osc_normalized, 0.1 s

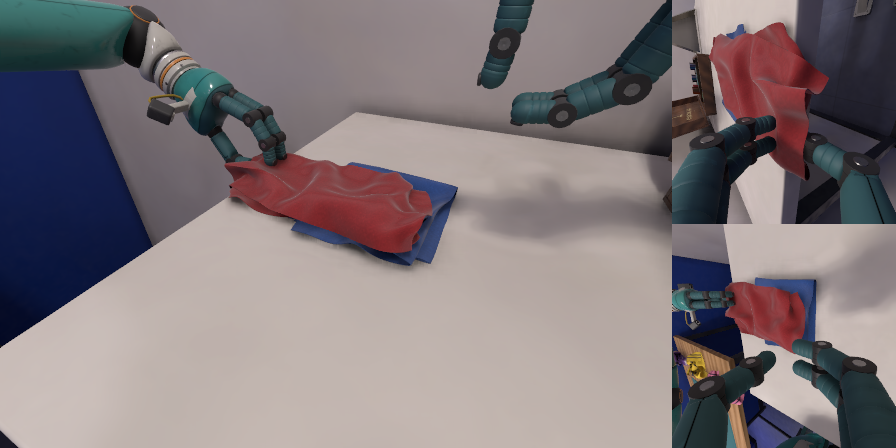R 459 29 141, 1 57 -82, 0 -82 -57, 15, tips 0 -17 145, 12 16 147, -12 16 146. L 513 299 8, -2 -81 -58, 0 58 -81, 12, tips 0 14 144, 12 -15 145, -12 -15 145. Base. Head 26 35. Camera 187 38 192, 73 36 -58, 44 -90 0

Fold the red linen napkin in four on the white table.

[0.000, 0.000, 0.000, 0.000, 0.000, 0.000, 0.76, 0.000, 0.000, 0.000, 0.000, 0.000, 0.000, 0.000, 0.000, 0.000, -0.001, 0.005, 0.005, 0.000, 0.000, 0.000, 0.99, 0.000, -0.012, -0.003, 0.000, 0.009, -0.002, 0.000, 0.009, -0.002, 0.000, 0.000, 0.000, 0.000, 0.000]
